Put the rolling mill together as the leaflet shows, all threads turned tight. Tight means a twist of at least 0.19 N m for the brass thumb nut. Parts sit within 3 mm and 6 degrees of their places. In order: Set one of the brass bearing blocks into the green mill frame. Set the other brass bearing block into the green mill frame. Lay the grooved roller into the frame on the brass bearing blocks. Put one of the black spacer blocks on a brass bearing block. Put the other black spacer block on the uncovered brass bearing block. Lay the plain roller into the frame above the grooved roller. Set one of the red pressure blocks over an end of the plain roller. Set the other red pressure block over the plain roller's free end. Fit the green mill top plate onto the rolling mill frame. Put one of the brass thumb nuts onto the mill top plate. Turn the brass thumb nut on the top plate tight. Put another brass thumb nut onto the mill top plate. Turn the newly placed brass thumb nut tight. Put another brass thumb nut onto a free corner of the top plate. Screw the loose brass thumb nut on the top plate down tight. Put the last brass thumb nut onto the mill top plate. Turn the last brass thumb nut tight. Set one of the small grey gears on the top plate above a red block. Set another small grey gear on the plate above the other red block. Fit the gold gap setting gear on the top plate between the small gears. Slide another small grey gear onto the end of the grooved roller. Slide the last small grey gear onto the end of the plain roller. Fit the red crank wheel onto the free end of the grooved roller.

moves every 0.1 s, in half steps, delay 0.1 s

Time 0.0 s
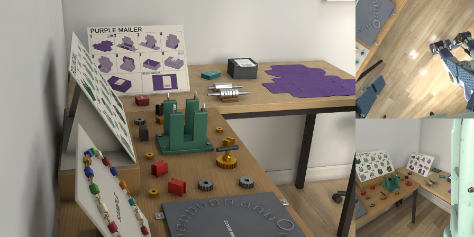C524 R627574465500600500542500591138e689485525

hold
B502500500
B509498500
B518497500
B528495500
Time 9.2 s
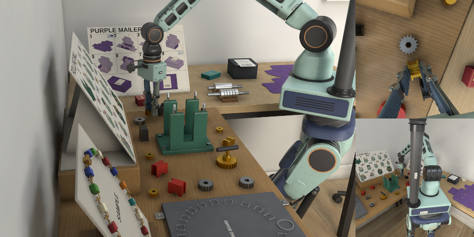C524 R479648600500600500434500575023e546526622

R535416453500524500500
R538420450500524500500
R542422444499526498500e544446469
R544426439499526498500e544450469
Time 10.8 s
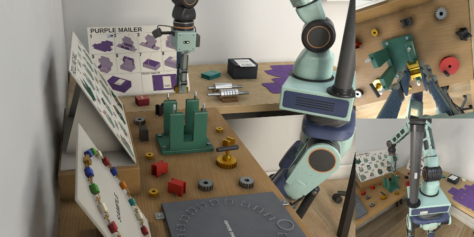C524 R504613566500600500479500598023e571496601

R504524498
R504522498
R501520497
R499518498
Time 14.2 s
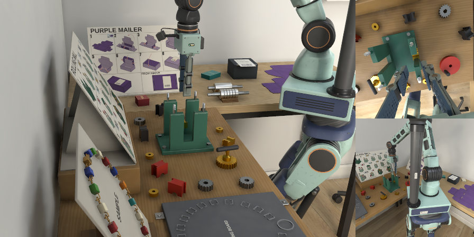C524 R509612564500600500471500596033e575494601

R599500473501468497508
R591534474501468497500
R582560477499468498500
R566582482499468498500
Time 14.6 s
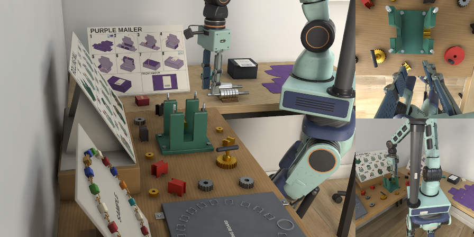C524 R530611558500600500449499586041e589488597

R550592486499468498500
R537596489499470498500e428530499
R529592491500472500500e425534492
R521574494498478501500
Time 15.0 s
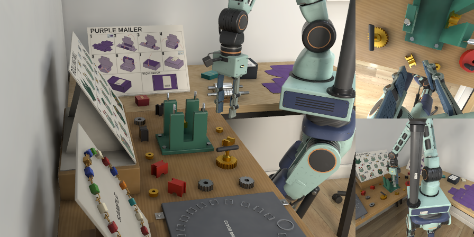C524 R542630555500600500430500571041e579492596

R513550495498484501500
R506526500500492500500
hold
hold
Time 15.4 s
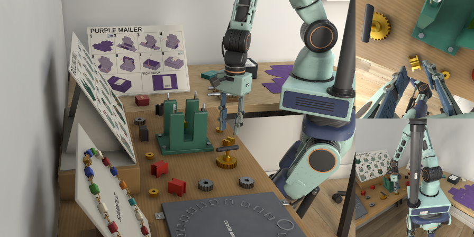C524 R545643554500600500421500562041e569497593

hold
R499514498
R499530498
R497540499
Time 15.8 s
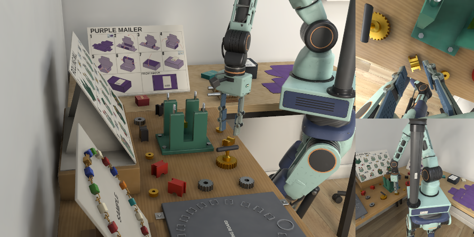C524 R545644554500600500421500562041e568497592

R498540501
R500534500
R500522500
R500510500
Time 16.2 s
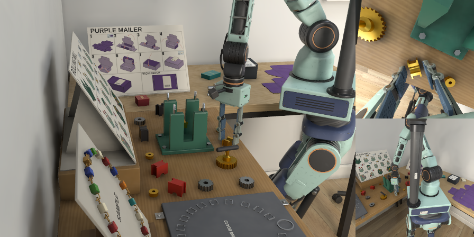C524 R545652554501600500421500562041e562502587

hold
hold
R500500500500500500460
R500500500500500500460
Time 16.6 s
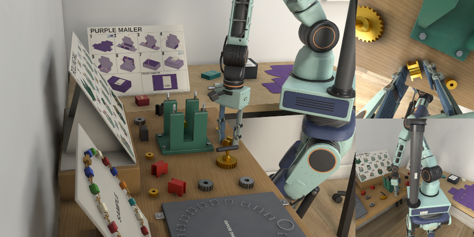C524 R545654554500600500421500562041e561503586

R500500500500500500460
hold
hold
hold
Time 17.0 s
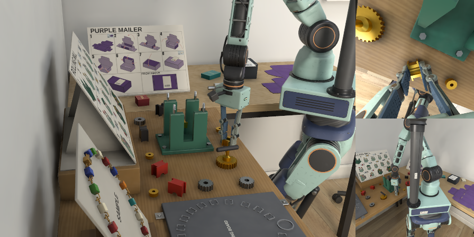C524 R545654554500600500421500562023e561503586

hold
hold
R500476500500504500500
R500450500500508500500
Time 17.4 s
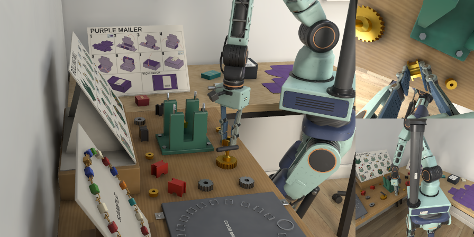C524 R545653554500600500422500562023e561503586

R497424499500516500500
R492408497500524500500
R483398494500526500500
R477398492499528498500
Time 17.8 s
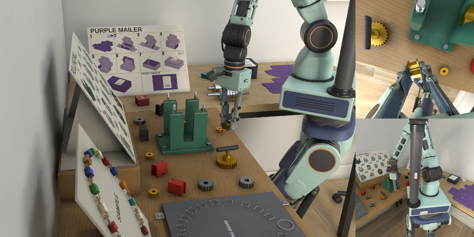C524 R544635553500600500431500572023e573495593

R469402487499528498500
R460406482499526498500
R447410476500528500500
R435420473500528500500
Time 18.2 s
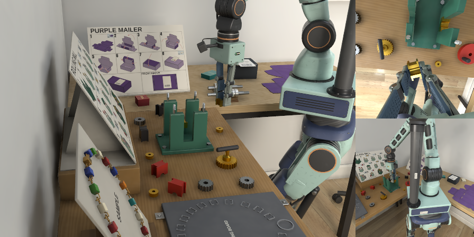C524 R536614550500600500447500585023e587488595

R423446469500528500500
R413476466500528500500
R417516467500526500500
R430548472501524502500
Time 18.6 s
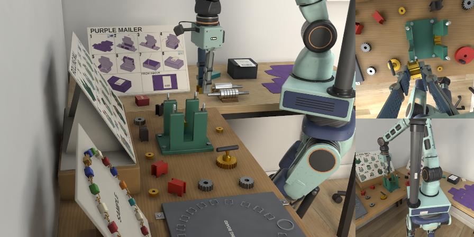C524 R519605543501600500466500594023e580491594

R454556482499520503500
R475544491499514503500
R490524497
hold
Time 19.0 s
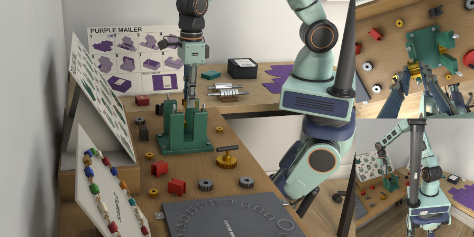C524 R510615540501600500479500598023e566499591

hold
hold
hold
R500510500
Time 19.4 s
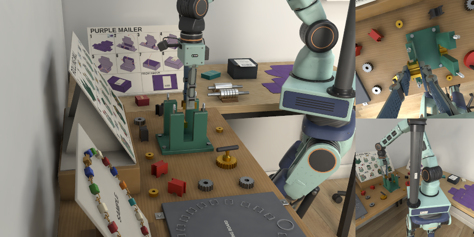C524 R510616540501600500479500598023e566499590

R502520499e486510502
R502522499
R500520500
R500524500
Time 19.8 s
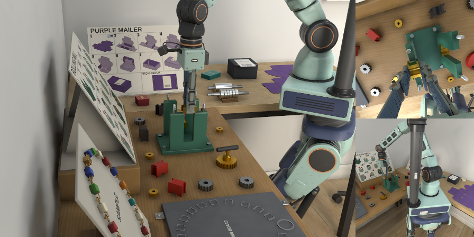C524 R510620540501600500479500598023e564501591

R500534500
R500544500
R500550500
R500552500
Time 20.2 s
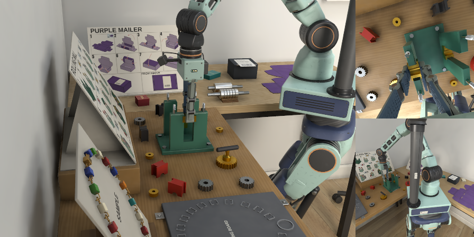C524 R510628540501600500479500598023e560503590

R500552500
R500550500
R500546500
R500534500
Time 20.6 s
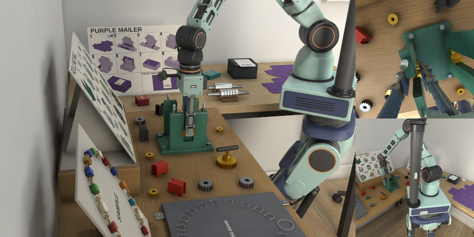C524 R511640540501600500479500598023e555509587

R500522500
R500510500
hold
hold
R500500500500500500510
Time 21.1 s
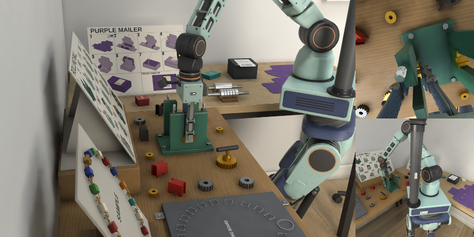C524 R511644540501600500479500598023e552511586

hold
hold
hold
hold
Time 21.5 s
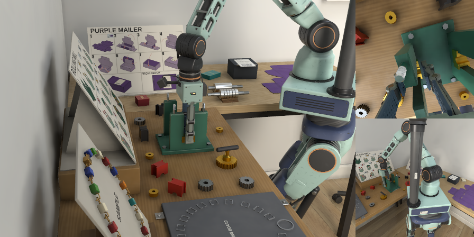C524 R511644540501600500479500598033e552511586

hold
R500478500
R500450500
R503422501
R501408502e541462522
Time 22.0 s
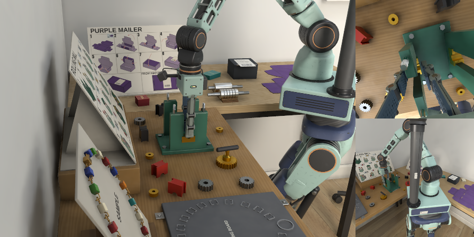C524 R511637540500600500479500598033e555508587

R501398502e546462522
R505400511e549462519
R517416541
R529444572
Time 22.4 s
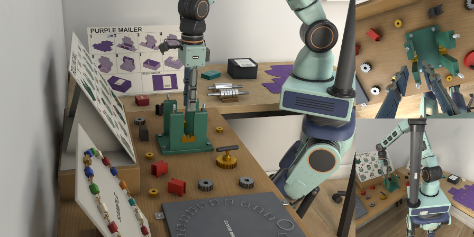C524 R511615542500600500479500598033e566499592

R535466591
R537482595
R537494597
R538500599
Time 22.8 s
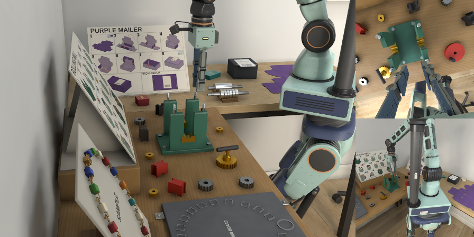C524 R519608562500600499479500598033e582490598

R538504599499500498500
R538506599499500498524
R538510599
R538514599
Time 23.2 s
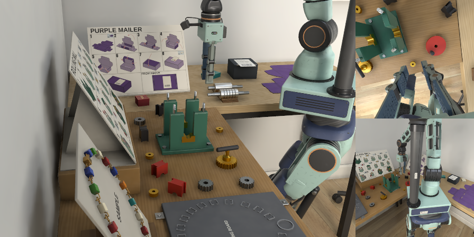C524 R527609584500600498479502598039e595486600

R537516597
R538518599
R537520595500498500500
R537522595
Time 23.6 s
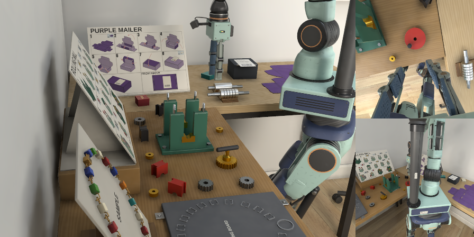C524 R536612605500600498478502598057e602485600

R537526597
R537530595
R535532591501500497500e494510548
R535536591e492512555
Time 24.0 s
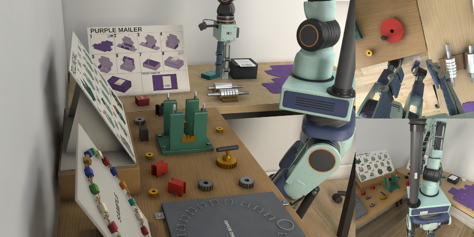C524 R544619626500600497478503597057e602485606

R533540592500500500500
R534542590
R532546584
R529546577
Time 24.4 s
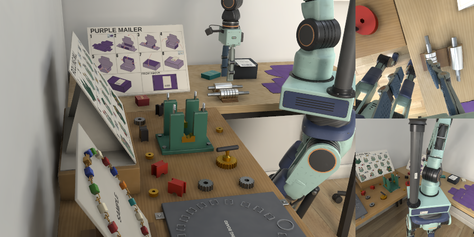C524 R551628646500600496478504597057e600489619

R520540559
R514530540
R508516519502498499500
hold
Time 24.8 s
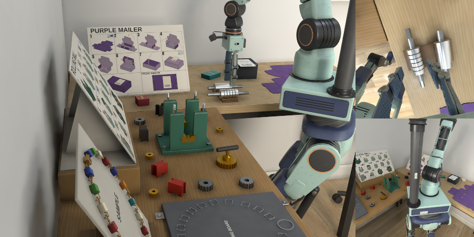C524 R556636658501600496478504597057e598494631

hold
hold
R498520501503502501500
R496540500507504501500
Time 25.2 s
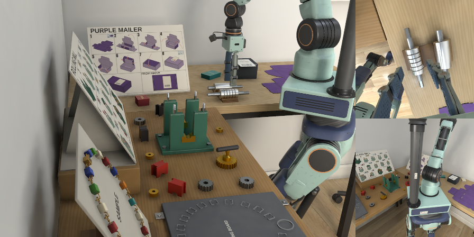C524 R556636658501600497477503597057e598494631

R496552500
R497552499
R500544500
R500532500
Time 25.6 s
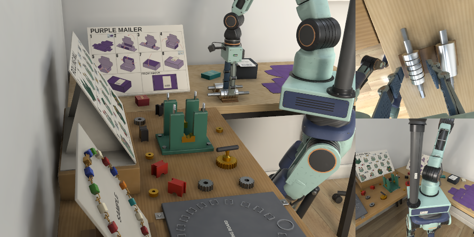C524 R555648658500600500479500598057e591499636

R500516500
hold
hold
R502500499500500500460
R500500500500500500460
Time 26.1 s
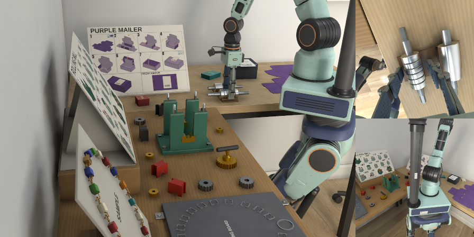C524 R555651658500600500479500598057e588501638

R500500500500500500460
R500500500500500500460
R500500500500500500461
hold
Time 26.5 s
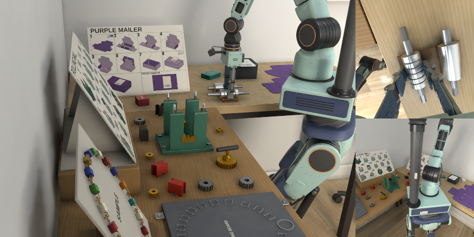C524 R555651658500600500479500598039e588501638

hold
hold
R500476500
R498452494500502500500
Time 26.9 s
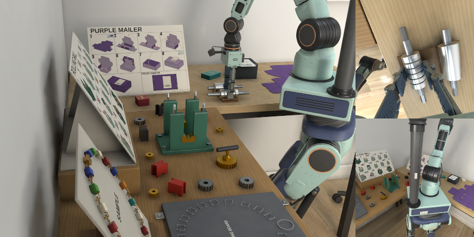C524 R555651658500600500479500598038e588501638

R486434471501514502500
R475426443500528500500
R465428424500536500500
R464438417500536500500
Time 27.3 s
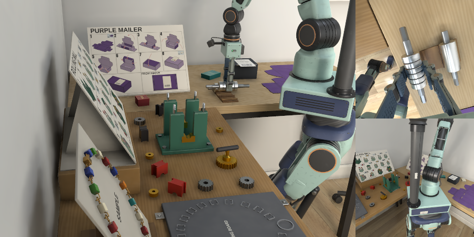C524 R552639652500600500490500599038e593494628

R462444416500536500500
R460444413500536500500
R460448413500536500500
R460450413499536503500
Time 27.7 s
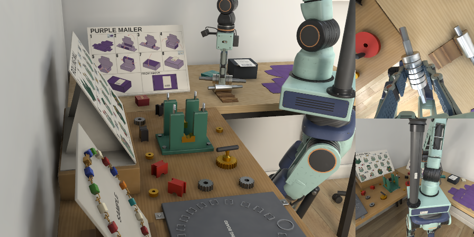C524 R544626633501600501517499599038e596488612

R460452413499536503500
R459454411498536501500
R457454410498536501500
R457456410498536501500
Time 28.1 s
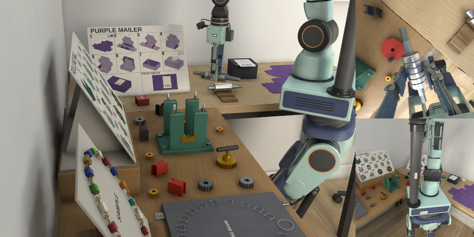C524 R536617614501600501544499590038e599486602

R458460409500536500500
R456462408501536502500
R456466408499536503500
R458468407498536501500
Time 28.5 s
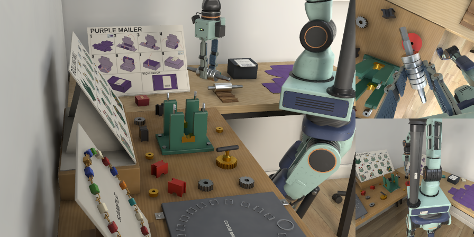C524 R526609593501600501567499575038e597486598

R457474405498536501500
R457482405499536503500
R457492405499536503500
R458504407498536501500
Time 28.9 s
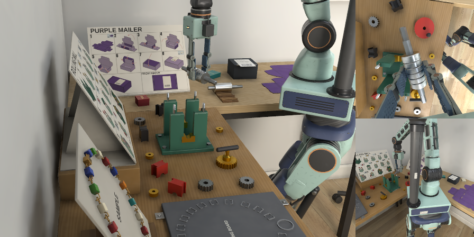C524 R517604572501600501585499553038e589488595

R462530416498536501500
R469550435498532501500
R482550462498526501500
R493540488499518503500
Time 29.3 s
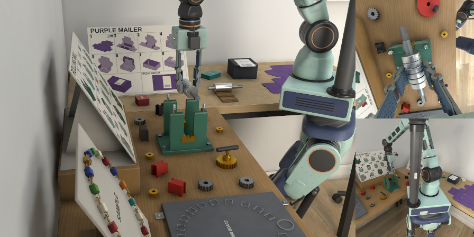C524 R509611554501600501596499530038e574494590

R500520500499510503500
hold
hold
hold
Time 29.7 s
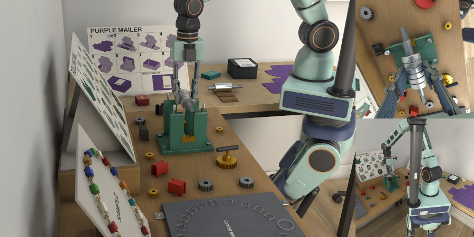C524 R508617553500600500598499521038e571496588

hold
hold
R502494499
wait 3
R501504502499500498500
R499512503500500496500
R498516501
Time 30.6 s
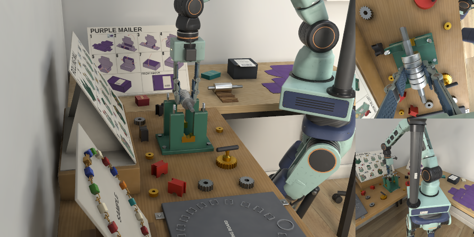C524 R508618552501600500598499521038e570496588

R500512500
R502514499
R500520500
R500532500
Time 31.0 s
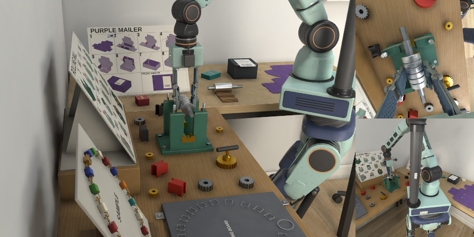C524 R508622553503600501598497521038e567498587

R501540502
R503544501
R502544499
R500542500e472522501
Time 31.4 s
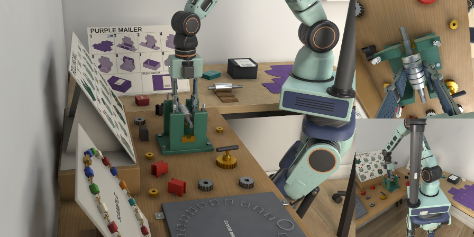C524 R508632553503600501598497521038e562502586

R500536500e475520502
R500524500e482514499
R502514499498500501500e490510497
hold
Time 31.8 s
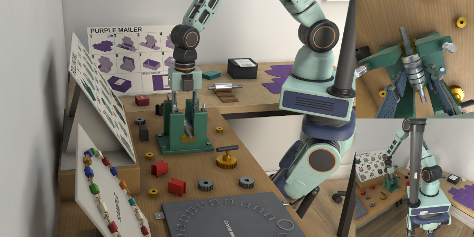C524 R508641553503600501598497521038e557506586

hold
R500494500
hold
R500500500500500500510
hold
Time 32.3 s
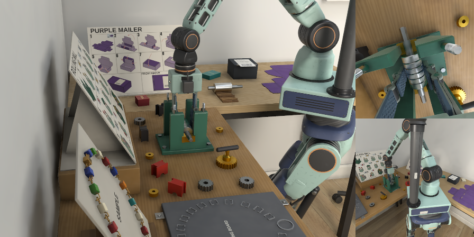C524 R508642553503600500598497521038e556507586

hold
hold
R503500501
hold
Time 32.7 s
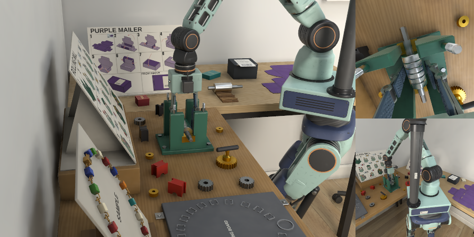C524 R508642553502600500598498521048e557507586

hold
hold
R500476500
R500448500
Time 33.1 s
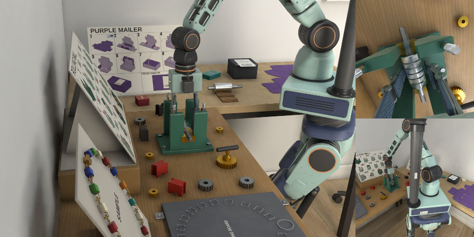C524 R508642553503600500598497521049e557507586

R502420499
R500402500
R498396505
R493400514500498500483
